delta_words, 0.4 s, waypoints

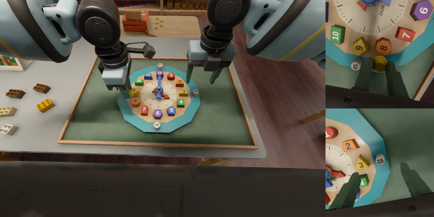R 124 309 291, 0 100 1, 100 0 -3, 70. L -116 326 254, -1 100 -1, 0 -1 -100, 23. Base. Head 1 60. Camera 422, 0 87 50, 100 0 0

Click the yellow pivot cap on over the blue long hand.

R right 120 cw 1 L right 70 away 30 tipaway 0 close 6 B500500500
